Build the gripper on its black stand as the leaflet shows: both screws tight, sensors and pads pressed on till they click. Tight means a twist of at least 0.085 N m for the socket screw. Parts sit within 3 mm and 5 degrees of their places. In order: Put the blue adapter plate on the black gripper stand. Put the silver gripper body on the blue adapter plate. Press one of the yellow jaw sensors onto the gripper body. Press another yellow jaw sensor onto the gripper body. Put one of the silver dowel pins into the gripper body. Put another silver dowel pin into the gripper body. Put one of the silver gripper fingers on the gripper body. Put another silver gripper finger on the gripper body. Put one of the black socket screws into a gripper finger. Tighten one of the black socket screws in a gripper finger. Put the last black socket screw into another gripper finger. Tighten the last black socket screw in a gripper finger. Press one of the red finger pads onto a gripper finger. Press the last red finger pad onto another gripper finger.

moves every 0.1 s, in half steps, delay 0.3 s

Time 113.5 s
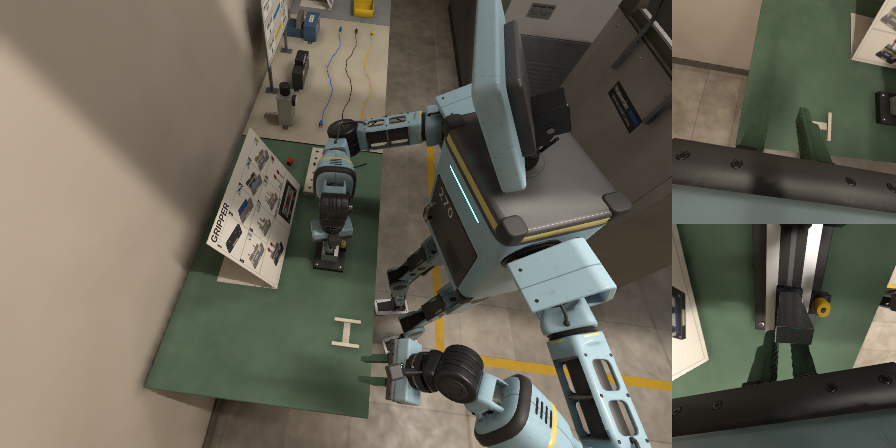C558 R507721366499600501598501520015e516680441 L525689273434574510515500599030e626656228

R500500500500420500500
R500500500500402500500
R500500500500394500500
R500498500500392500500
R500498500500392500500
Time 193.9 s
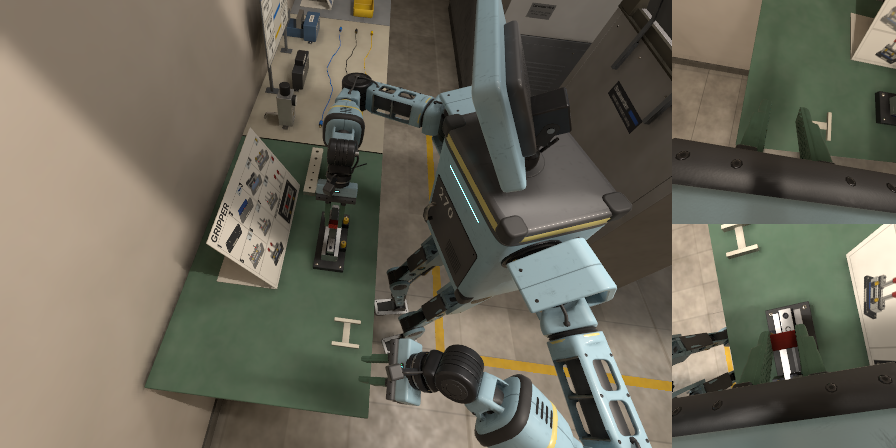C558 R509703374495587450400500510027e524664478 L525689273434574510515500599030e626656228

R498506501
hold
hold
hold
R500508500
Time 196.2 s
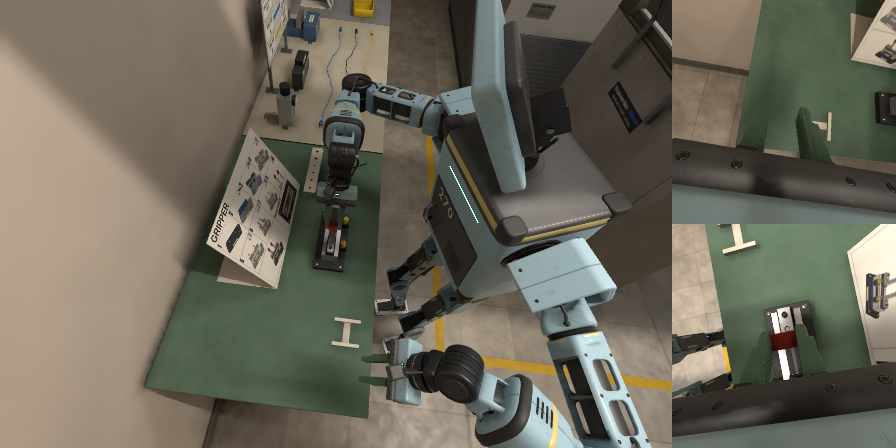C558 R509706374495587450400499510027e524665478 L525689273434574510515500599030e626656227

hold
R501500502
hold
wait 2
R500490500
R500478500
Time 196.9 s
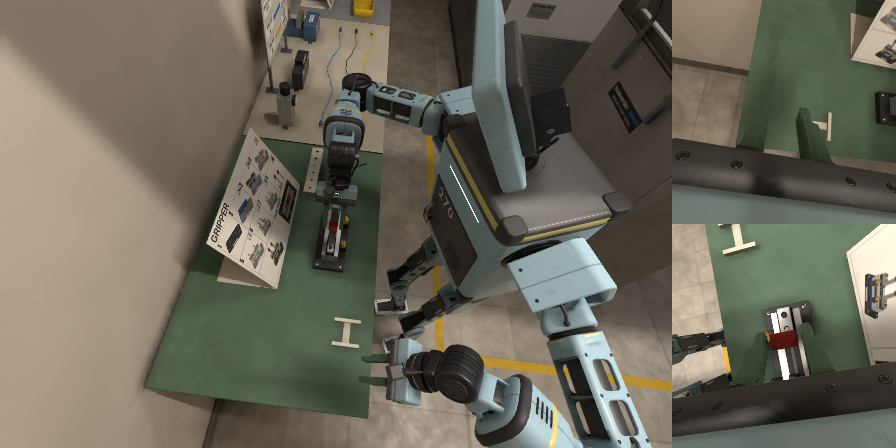C558 R509705374494587450400499510037e524665478 L525689273434574510515500599030e626656228

R500464504
R497456513499504498500
R493464539500514500500
R488478567500524500496
R483496590500530500500
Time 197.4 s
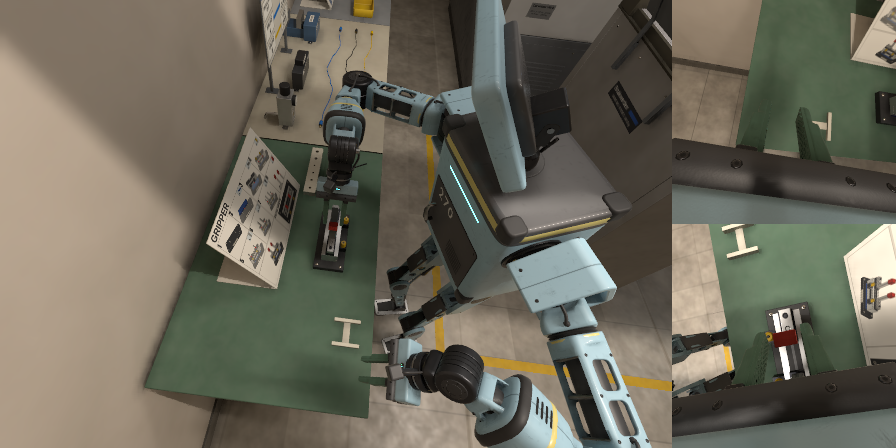C558 R509699375494587450401499510037e524663478 L525689273434574510515500599030e626656228

R482512600502534499500e567490578
R481520602502536499500
R483524601500534500500
R483530601500534500500
R481532602500534500500
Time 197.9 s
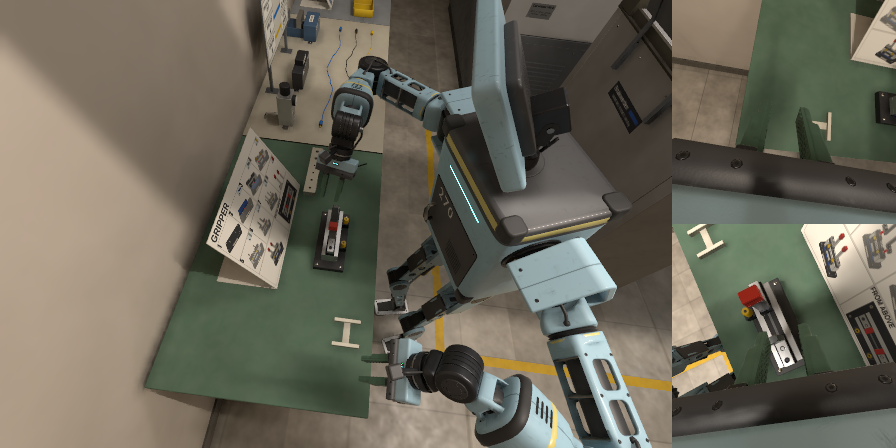C558 R505697396481587453407499536033e536659493 L525689273434574510515500599030e626656228

R478532601500536500500
R474532597502536499500
R466532594502536499500
R458534589500536500500
R448534583501536502500
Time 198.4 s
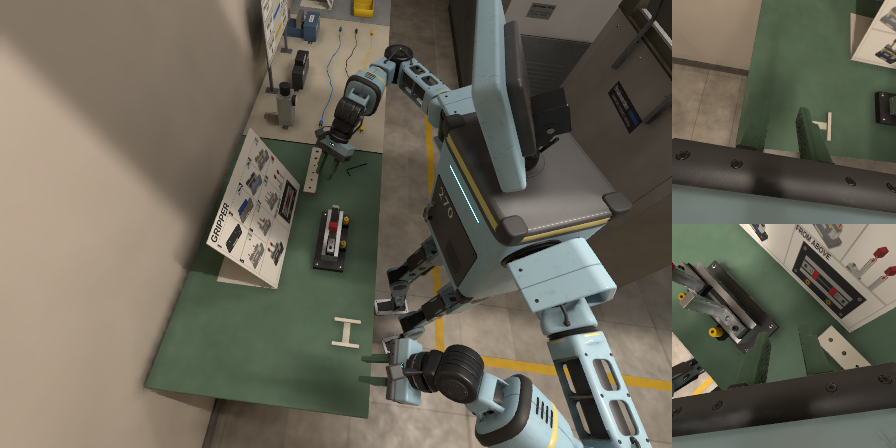C558 R499705425467586462424500565033e558657509 L525689273434574510515500599030e626656228

R442532575501536502500
R433532571500538500500
R427534563500538500500
R420534555502536499500
R413532550502536499500e450516477
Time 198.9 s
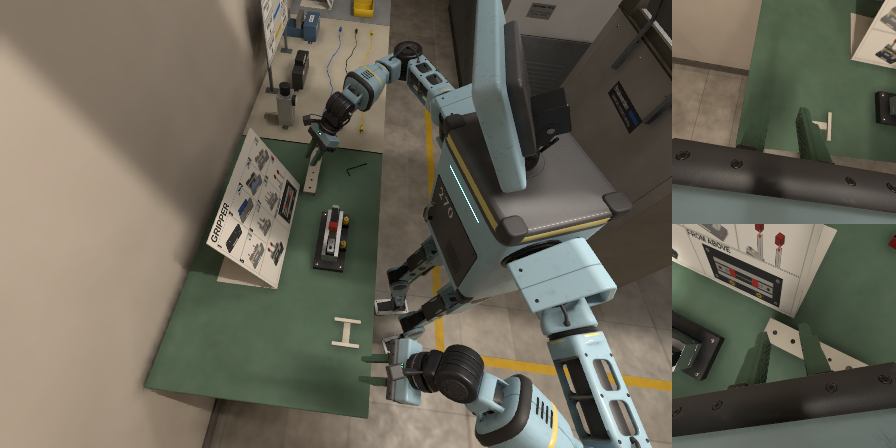C558 R485714448456586475450500587033e567656513 L525689273434574510515500599030e626656228

R409532545501536502500
R406530540501534502500
R407532537500534500500
R405530538501534502500
R405530538501536502500
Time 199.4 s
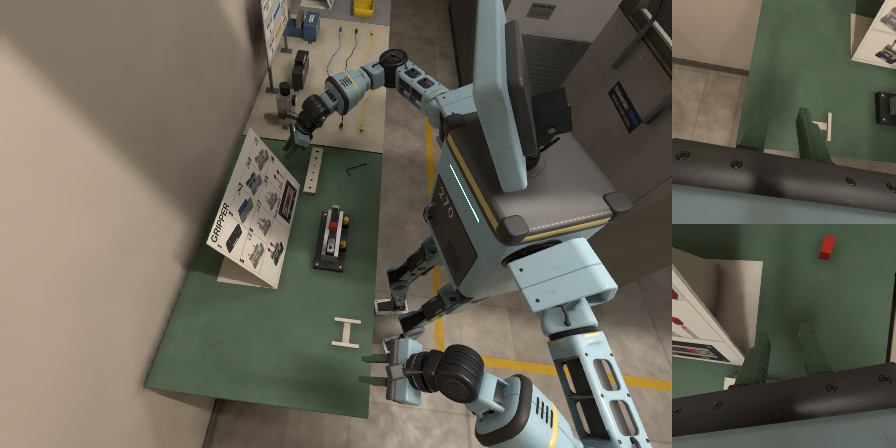C558 R462724462450586492483499598033e556661508 L525689273434574510515500599030e626656228

R408530536500536500500
R415528533501532502500
R426522527501526502500
R448514518501518502500
R469508509501510502500
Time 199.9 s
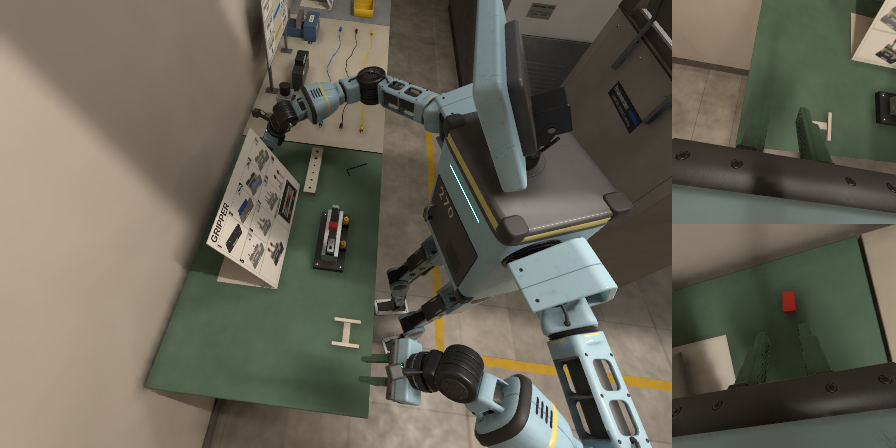C558 R437732473451587508516500599033e538669494 L525689273434574510515500599030e626656228

R487502505501504502500
R496500500500502500500
hold
hold
hold
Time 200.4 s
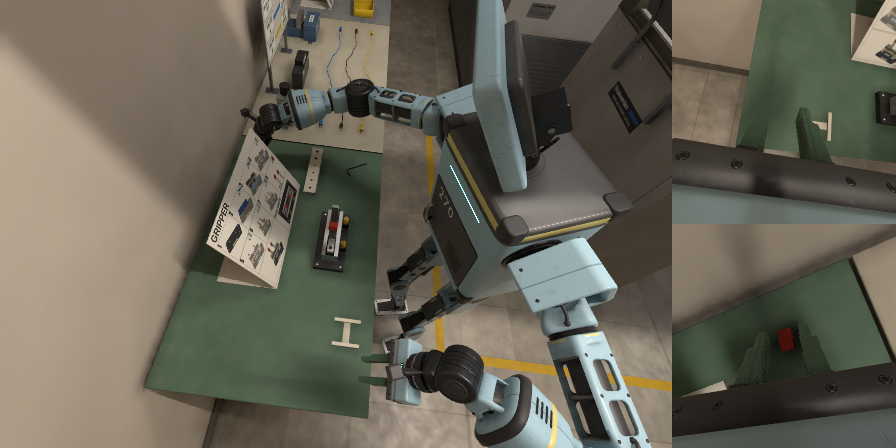C558 R427735477451586514528499596033e528672481 L525689273434574510515500599030e626656228

R500504500
R500508500
R499518498
R499524498501500502500
R499528498
R501526502
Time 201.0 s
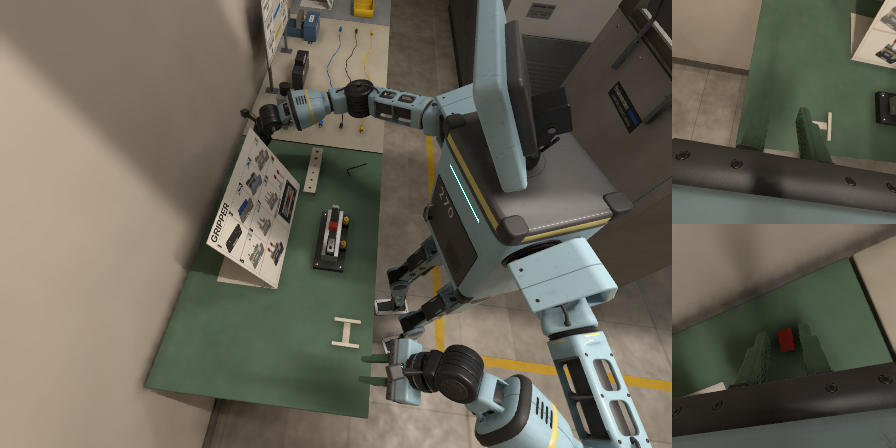C558 R427736477452586515528499596033e528673481 L525689273434574510515500599030e626656228

R500520500
R500512500
hold
hold
R500500500500500500467
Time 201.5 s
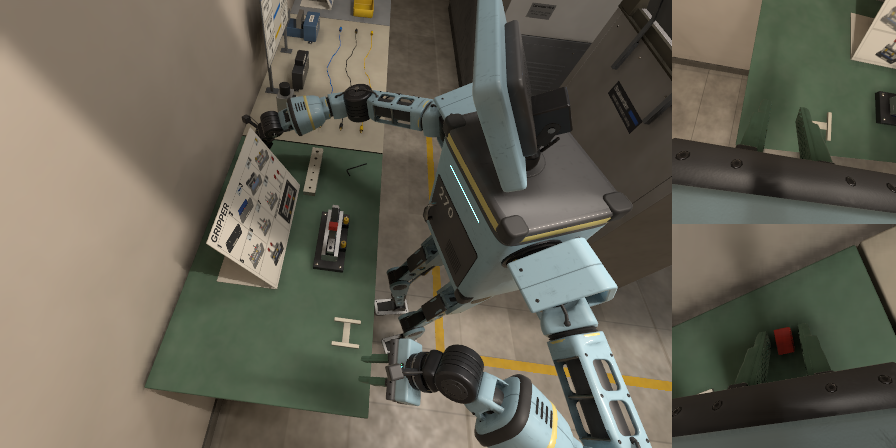C558 R427743476451586515528499596033e528676479 L525689273434574510515500599030e626656228

hold
hold
hold
hold
hold
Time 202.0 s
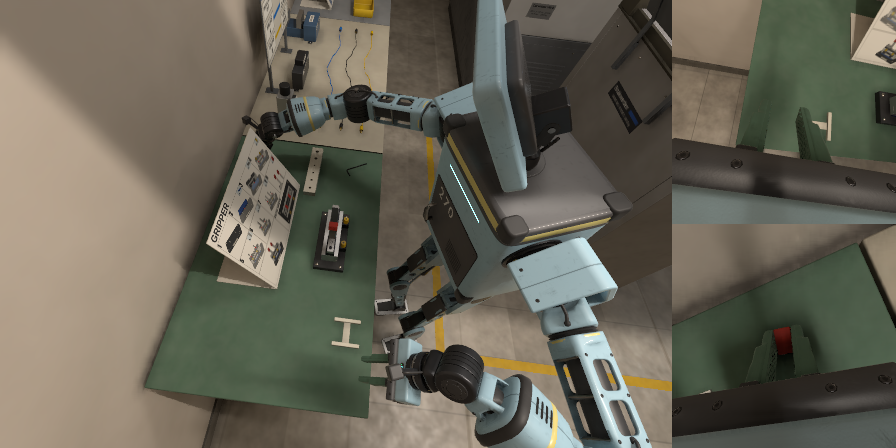C558 R427743476451586515528499596016e528676479 L525689273434574510515500599030e626656228

R500490500
R502474499
R502452499e502470517
R500432500e503462519
R500412500
R503404496499498498500
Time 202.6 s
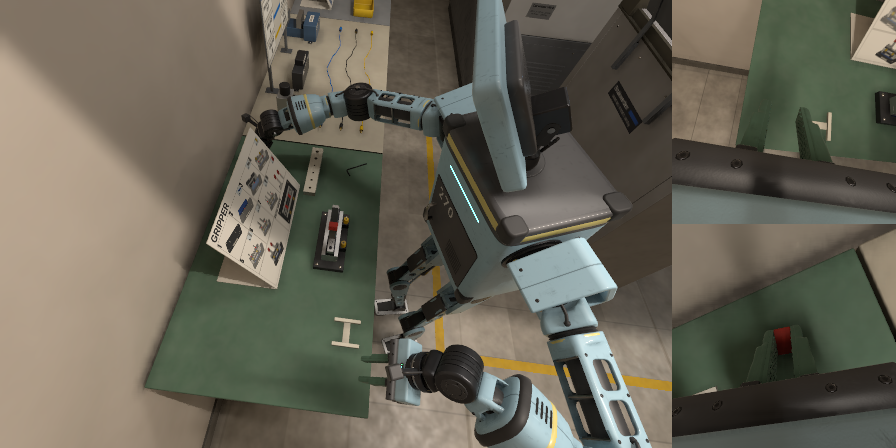C558 R427739476451586515528499596016e528675480 L525689273434574510515500599030e626656228

R513402491
R527410484
R551426472500498500500
R570444461500496500500
R581462456500496500500
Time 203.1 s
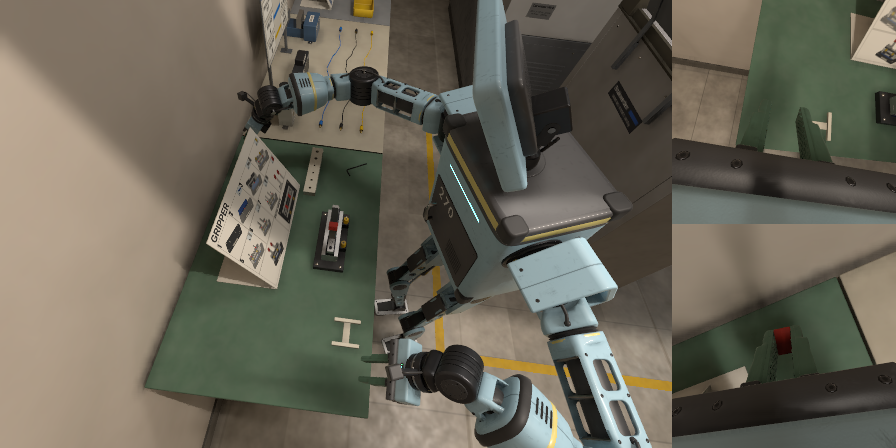C558 R429715475451586515527499596016e530664486 L525689273434574510515500599030e626656228

R583474452499496498500
R587484450499496498500
R589488450499496498500
R587492446499494498500
R585492442
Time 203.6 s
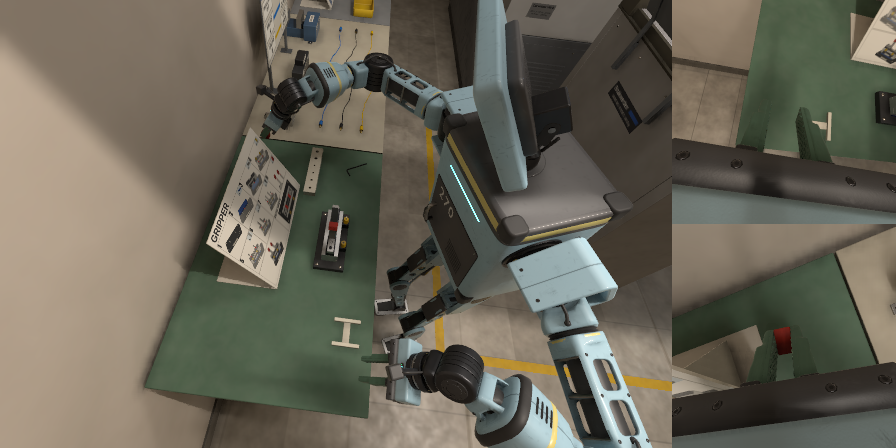C558 R449702464450585513524499597016e541659498 L525689273434574510515500599030e626656228

R581494438502496499500
R578494433502496499500e497492499
R575494427499496498500
R570494423499494498500
R564492419499494498500
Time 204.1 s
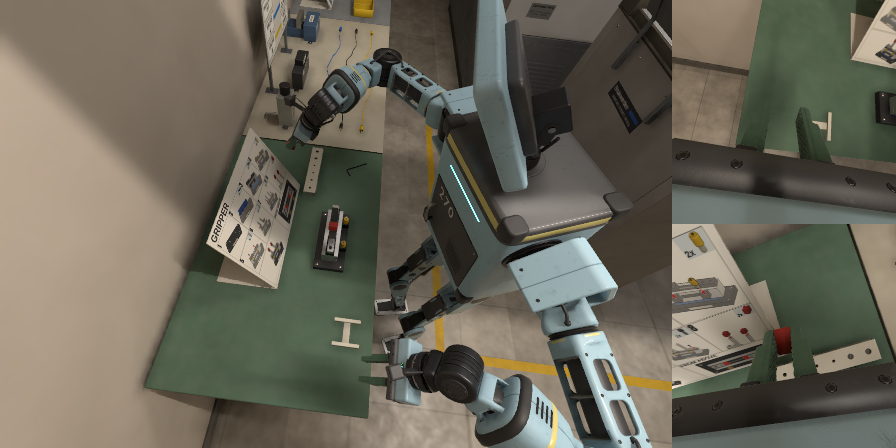C558 R472699448449585512520499598016e548658503 L525689273434574510515500599030e626656228

R560494415499496498500
R556494412499496498500
R552492410500496500500e437498440
R550492409500496500500e434496429
R548492410502496499500e434498417
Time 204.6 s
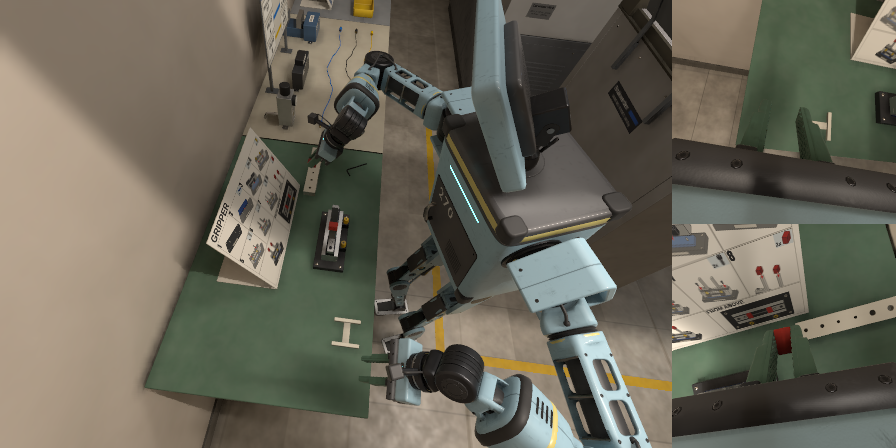C558 R491697427448585509516499599016e541657498 L525689273434574510515500599030e626656227

R548496410501496497500e438488411
R546500411499496498500e447464410
R537510429500496500500e460462424
R526512450e475470443
R516516474499498498500e486482469
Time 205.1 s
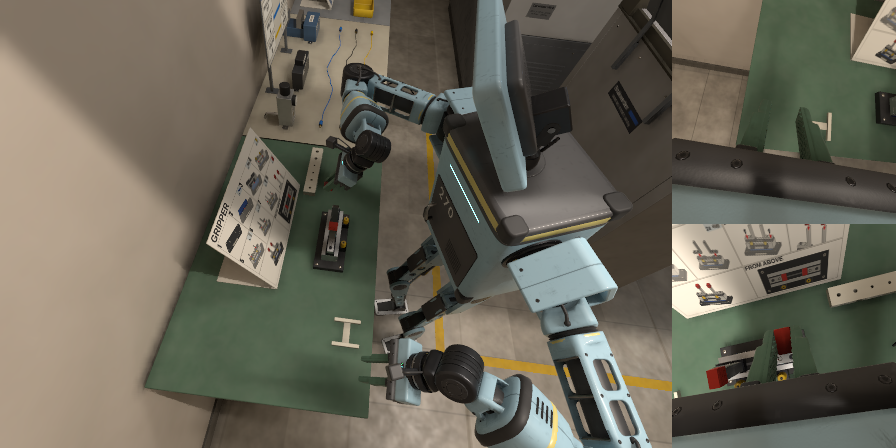C558 R504695402448585507512499599016e523656477 L525689273434574510515500599030e626656228

R506514490e496488488
R503508496
hold
R500502500
hold
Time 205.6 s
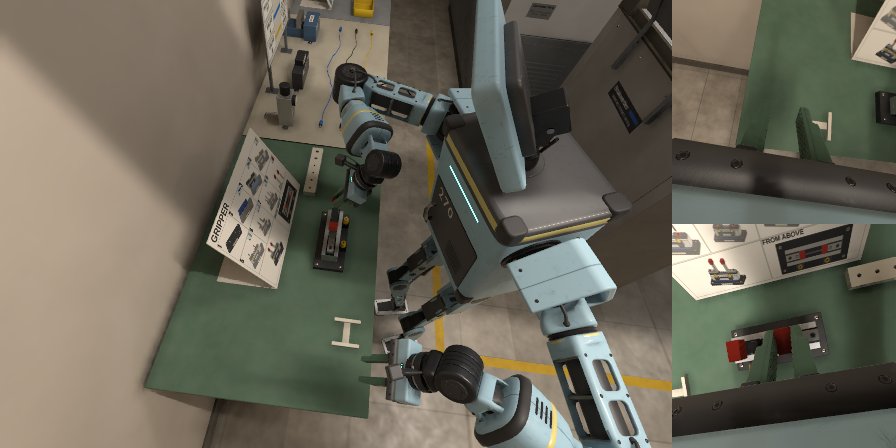C558 R509698393448585506510499599016e517649464 L525689273434574510515500599030e626656227

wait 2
R500502500
R499506503
R499510503
R500514500
R500514500499500503500
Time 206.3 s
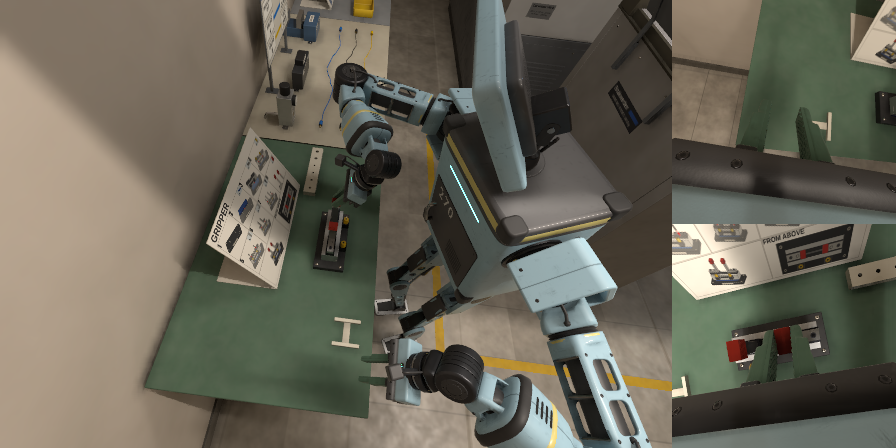C558 R509698393448585506510499599016e517649464 L525689273434574510515500599030e626656228

R500512500
R500516500
R500522500501500497500
R500528500
R500532500
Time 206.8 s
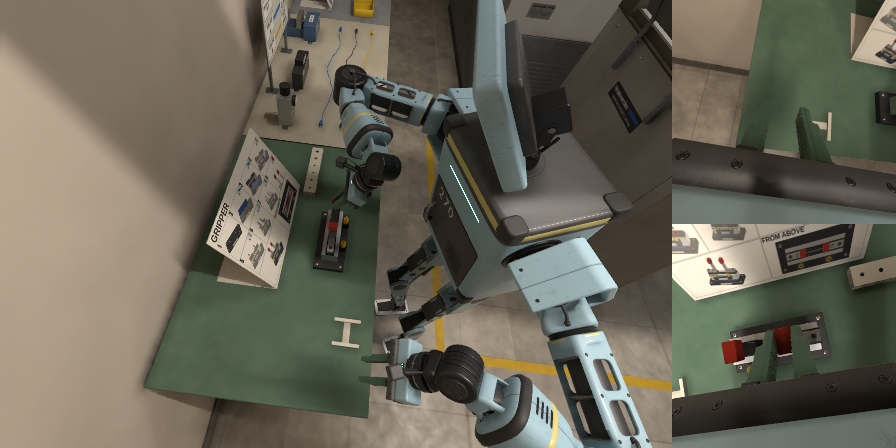C558 R509701393446584506510500599016e517650464 L525689273434574510515500599030e626656228

R500534500
hold
hold
R501498502
hold
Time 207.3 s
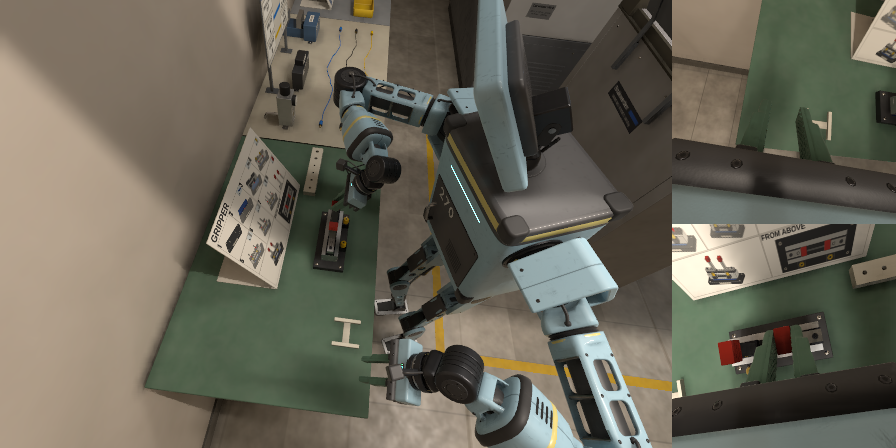C558 R509705393447584506510500599017e517653464 L525690273434574510515500599030e626657227

hold
R498504501
R498508501
R498510501
R496516502501500497500
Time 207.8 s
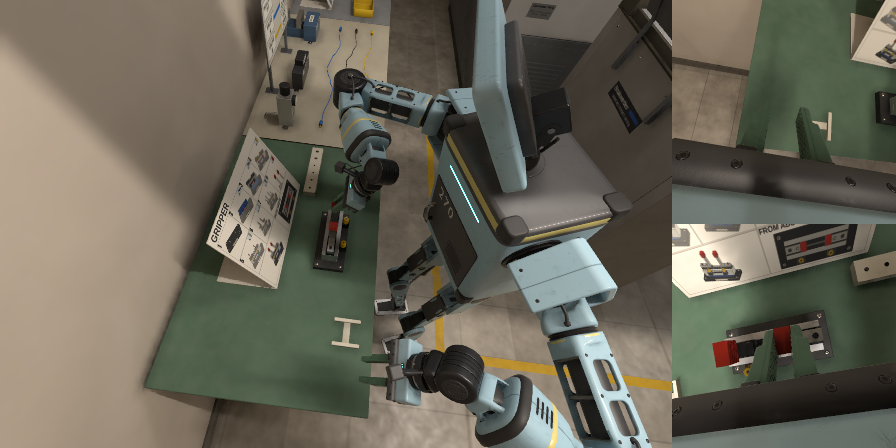C558 R509705393447585506510500599016e517653464 L525689273434574510515500599030e626656228

R495518503
R495520503
R495520503
hold
hold
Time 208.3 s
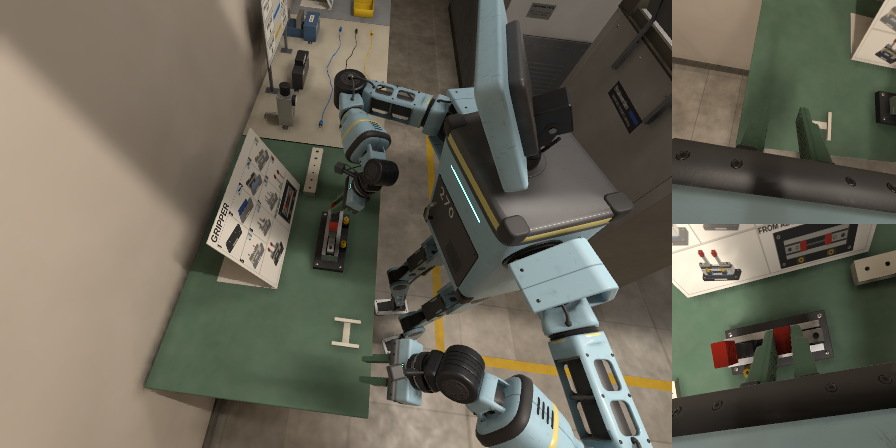C558 R509706393447585506510500599016e517654464 L525689273434574510515500599030e626656228

R496514502
R497508504
R499504503501500497500
R501498502500500500500
hold
hold
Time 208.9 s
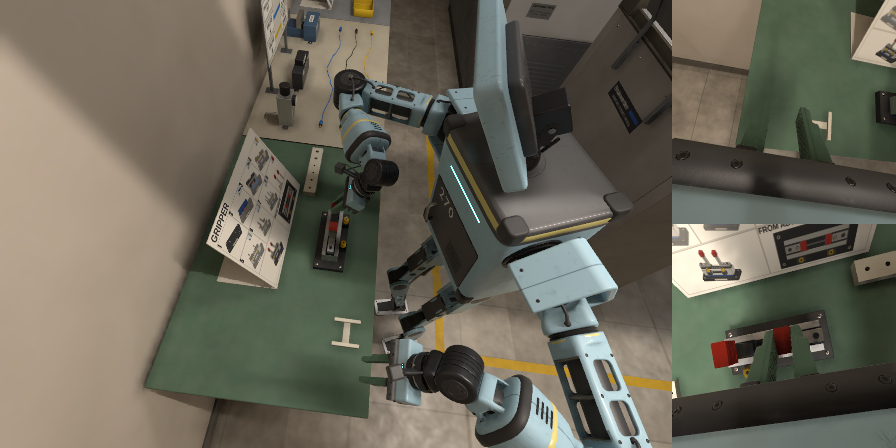C558 R509706393447585506510500599016e517654464 L525689273434574510515500599030e626656227

hold
hold
hold
R501498502500500500511
hold
hold
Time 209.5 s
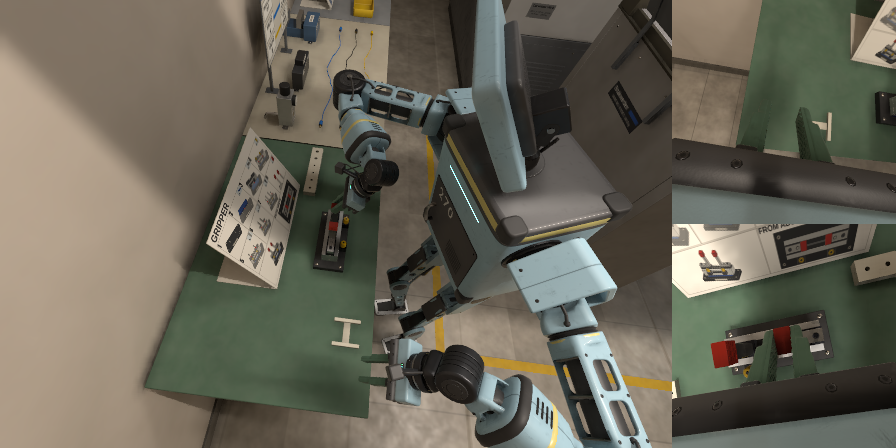C558 R509706393447585506510500599016e517654464 L525689273434574510515500599030e626656228

hold
hold
hold
R500488500
R500474500e500478500
R500454500
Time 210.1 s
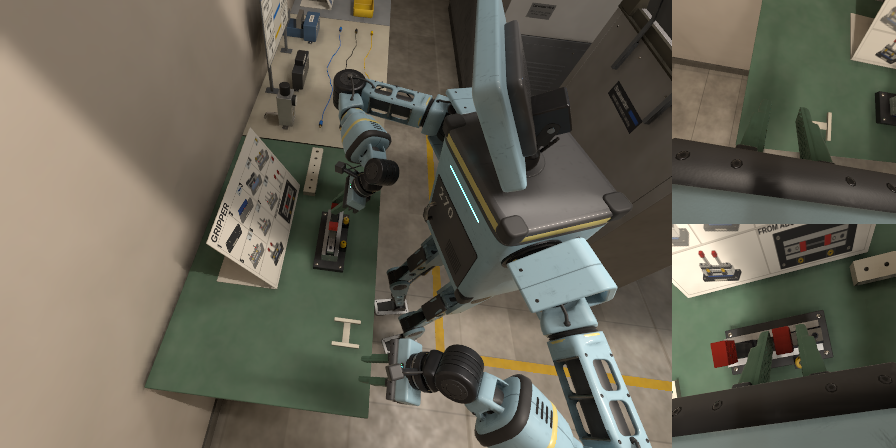C558 R509706393447585506510500599027e517654464 L525689273434574510515500599030e626656228

R500434500
R500414500e511426503
R497406504500498500533e516416510
R493406517498492501500e526442534
R484418535499484503500e537470562
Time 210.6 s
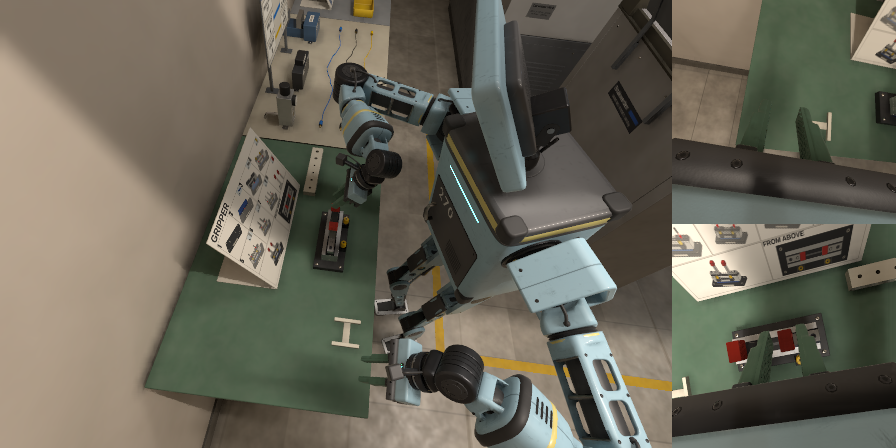C558 R509696393447585506510500599027e517648464 L525689273434574510515500599030e626656228

R474430554499474507500
R469450566497468508500
R469468570497468511500
R469476570497468511500
R470484568498466510500
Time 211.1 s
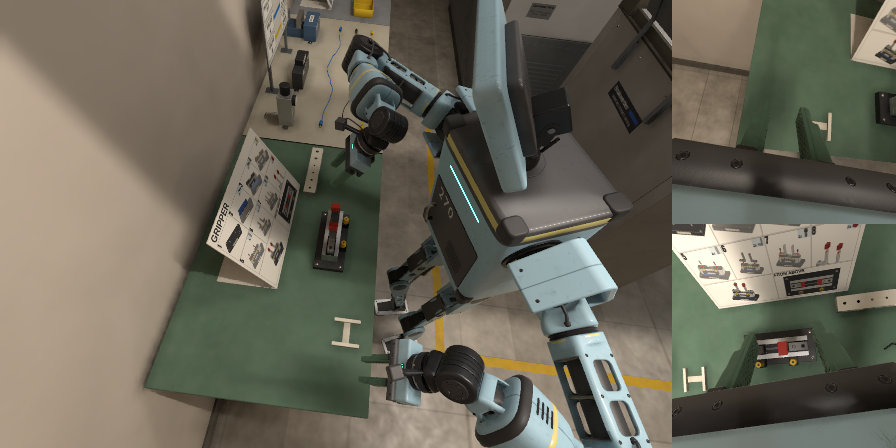C558 R506672400444583499498500600060e526634477 L525689273433574510515500599030e627656228

R471492569498466510500
R471504569497466511500
R471516567497468511500
R477538555498474510500
R484558538501482506500
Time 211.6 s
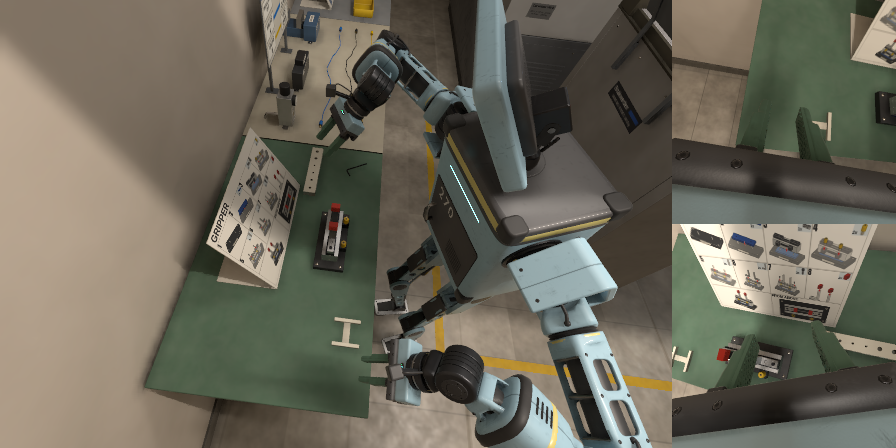C558 R497666419442578478467501594060e549644503 L525689273434574510515500599030e627656228

R491570518
R497570504
R500554500
R501532502
R501516502
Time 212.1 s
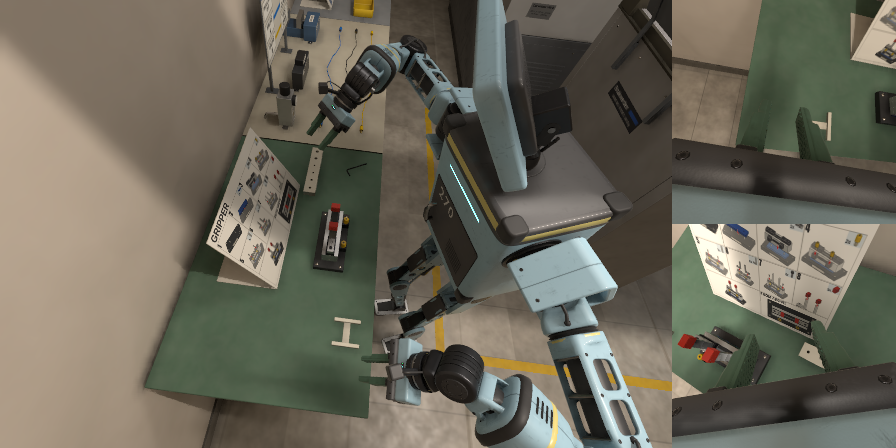C558 R492678432443574465448500585060e567652513 L525689273434574510515500599030e626656228

R500504500498500501500
hold
hold
hold
hold
